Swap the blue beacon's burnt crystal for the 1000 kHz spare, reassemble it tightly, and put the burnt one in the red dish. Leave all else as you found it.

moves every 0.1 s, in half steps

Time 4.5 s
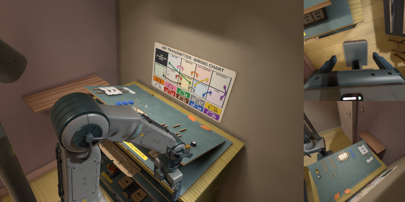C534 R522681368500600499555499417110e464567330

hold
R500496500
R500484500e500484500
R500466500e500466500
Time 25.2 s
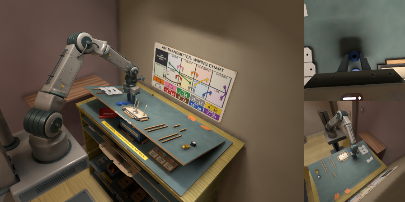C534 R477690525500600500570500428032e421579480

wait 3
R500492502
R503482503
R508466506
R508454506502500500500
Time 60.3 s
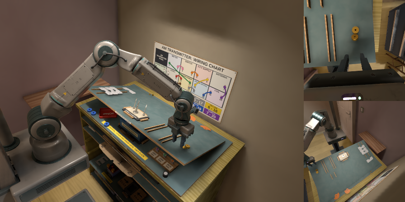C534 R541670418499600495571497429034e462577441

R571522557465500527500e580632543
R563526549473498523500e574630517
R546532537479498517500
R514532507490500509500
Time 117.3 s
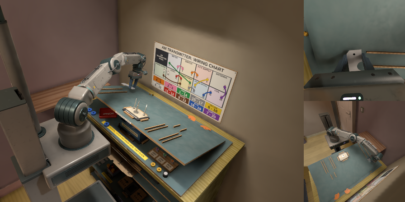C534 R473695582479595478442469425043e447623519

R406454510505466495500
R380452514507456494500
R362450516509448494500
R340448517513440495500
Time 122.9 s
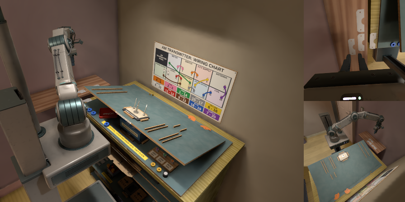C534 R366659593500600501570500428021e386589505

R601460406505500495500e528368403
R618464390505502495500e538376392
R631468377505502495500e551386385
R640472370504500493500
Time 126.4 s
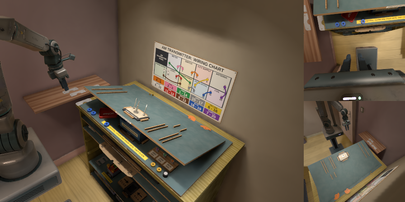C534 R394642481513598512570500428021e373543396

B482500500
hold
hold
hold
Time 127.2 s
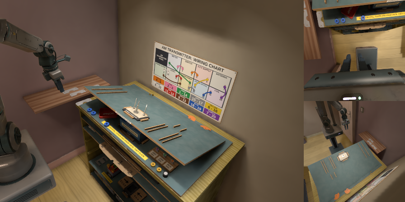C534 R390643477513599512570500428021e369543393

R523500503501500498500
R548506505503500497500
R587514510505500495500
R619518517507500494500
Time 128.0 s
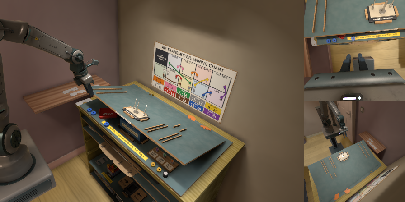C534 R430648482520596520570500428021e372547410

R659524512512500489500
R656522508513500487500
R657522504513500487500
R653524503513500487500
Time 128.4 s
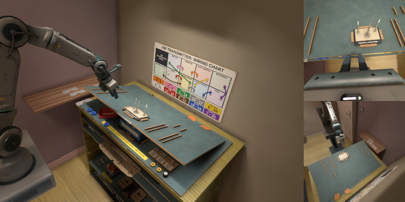C534 R462653483528592527570500428021e385553422

R633528508512500489500
R604532513510500491500
R569542521
R541554525
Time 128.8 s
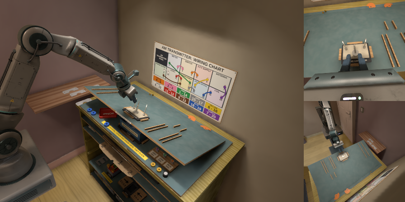C534 R485660485533589532570500428021e401561428

R522556526
R512546518
R506524509
hold
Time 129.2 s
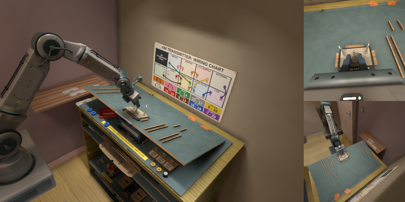C534 R488670489533588533570500428021e407566432

R498500500
hold
hold
hold
R500512498500500498500
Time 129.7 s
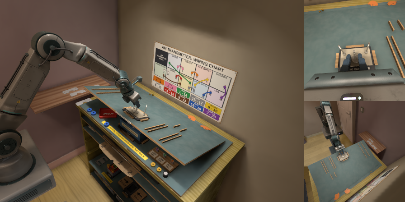C534 R488670489533588533570500428021e407566432

R501526498
R509536502
R512534509
R511528510
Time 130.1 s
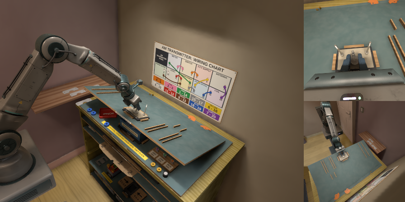C534 R490676489534588533570500428021e410569434

R506518507
hold
R502502501
hold
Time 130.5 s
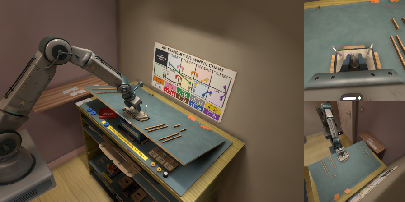C534 R490678490534588533570500428021e412571435

R500500500500500500479
hold
hold
R500498500
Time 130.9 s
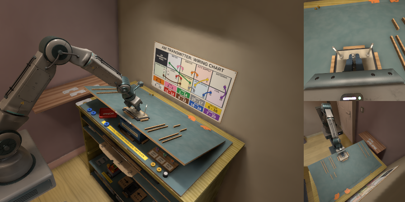C534 R490678490534588532570499428007e412571435

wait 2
R500492502
R503486503
R505476505
R507468504
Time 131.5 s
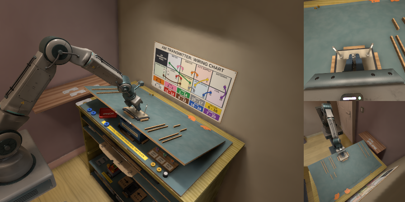C534 R491678491533589532570500428007e411571435

R517464494
R526466478
R538464452e516490472
R546466436e520490464
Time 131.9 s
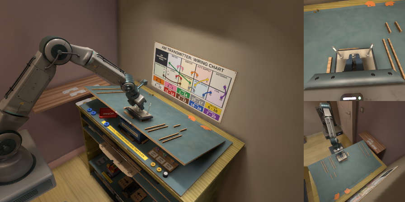C534 R497673485533588533570500428007e413570432

R550470426e528492461
R550476424e529492458
R544476424501500498500e526490455
R535474424503500495500e521486450
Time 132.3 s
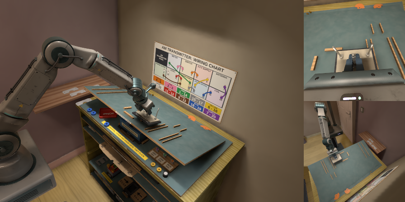C534 R507669470534588533570500429007e418568423

R527472422506500492500e515480441
R522472419508500492500
R516472412510502489500
R513470407511502487500
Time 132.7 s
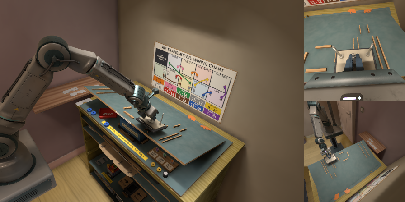C534 R512666454540583538570500428007e421564409

R510470403513500487500
R510472401513500487500
R510474401513500485500
R510476401511500485500
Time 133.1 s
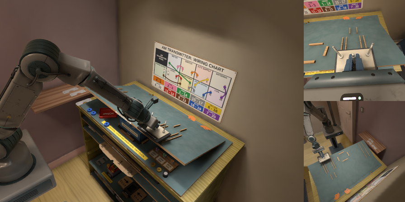C534 R514661434548575546569500428007e422560386

R510478403509500488500
R512482405510500489500
R518484410508500492500
R522486411505500495500
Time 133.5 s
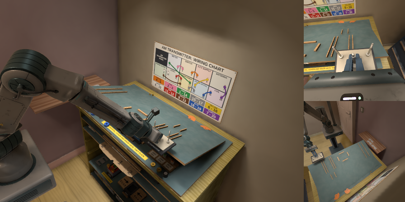C534 R517659415552569550569500428007e421561368

R529492413
R537498411
R543506404
R544510399501502498500
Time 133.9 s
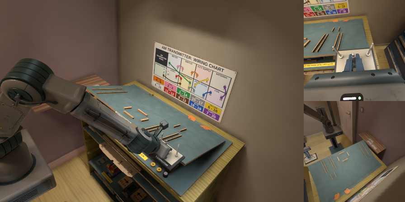C534 R525661396552569550570500428007e424565362

R542516406
R538520417
R528524438
R517530459
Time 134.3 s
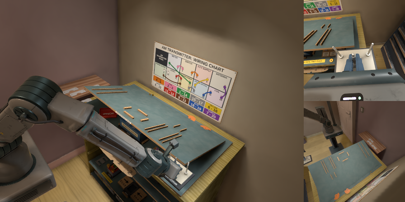C534 R533667381553568550569500428007e430573355

R506544480
R500564492
R498586499
R498598499
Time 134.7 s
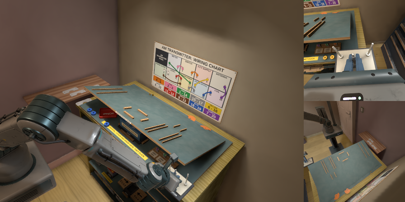C534 R534683379553568550569499428007e436582349

R496594499
R498578500
R507556511
R521538528
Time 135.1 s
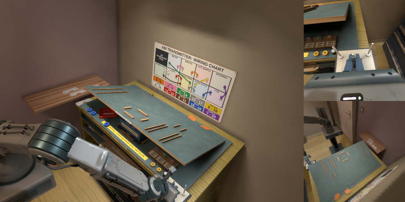C534 R535700381553568550569499428007e442595343

R539526544
R550522554
R550516554
R544510549
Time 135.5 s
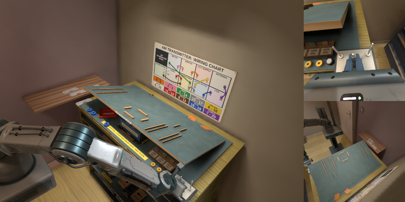C534 R546706391553568550569499428007e450604350

R535502537
R524500525
R516498517
R509496510
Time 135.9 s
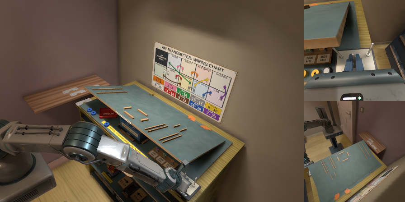C534 R551709397553569550569499428007e454609357

R505492505
hold
hold
hold
R496490499501500498500
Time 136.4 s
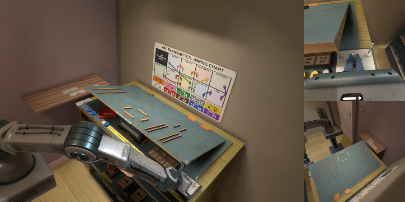C534 R552709397553568550569499428007e455610358

hold
R498494499
R498498499
R498500499
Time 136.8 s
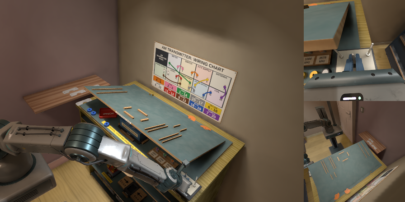C534 R552709397553568550569499428007e455610357

R498500499
R498500499
R498500499
R498500499
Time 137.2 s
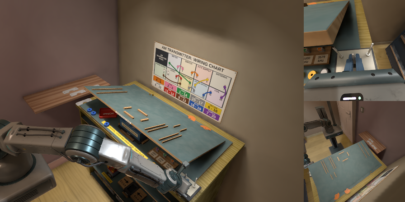C534 R552711397553568551569500428007e455612357

R498500499
R498492499
hold
hold
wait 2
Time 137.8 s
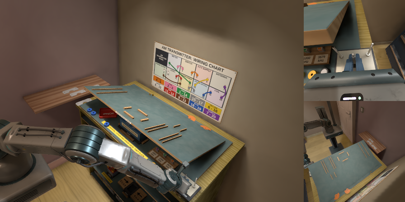C534 R551711397553568551569500428007e455612357

hold
R498494500
hold
hold
R498492499
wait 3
R498492499
hold
hold
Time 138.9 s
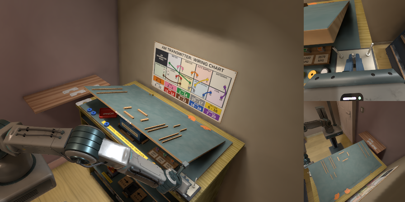C534 R551711397553568551569500428007e455612357

hold
R498498500500500500514
hold
hold
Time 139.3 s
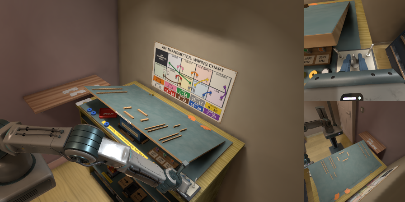C534 R551710397553568551569500428021e455612357

hold
hold
hold
hold
R497496497
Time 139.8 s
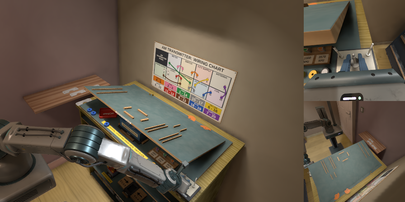C534 R551711397553568551569500428021e455612357

R478472478
R457446457
R446430445
R445430451
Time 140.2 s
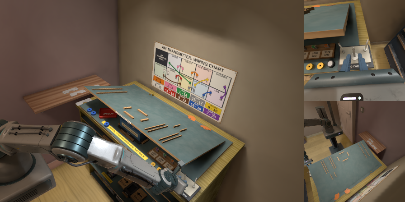C534 R544702390553568550569499428021e449602350

R438424473
R426414493
R412404519
R404404539
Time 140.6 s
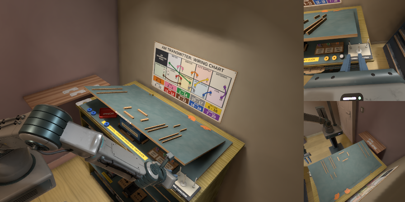C534 R530685387553568551569499428021e436584345

R407420559e425414514
R421440564e441438510
R451470546e464476488
R482490519e486506468
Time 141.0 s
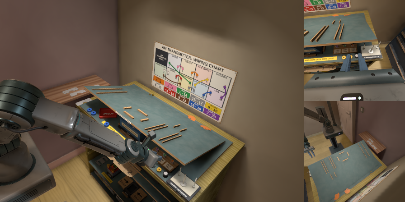C534 R514671399553568550569499428021e423571346

Re497520462
Re498518467
Re498518474
R500500500e497514478
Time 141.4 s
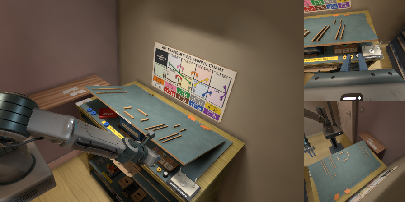C534 R514671399553568551569499428021e422575339

Re497514480
R500500500e500512484
Re499510486
R498500500498500500500e499510486
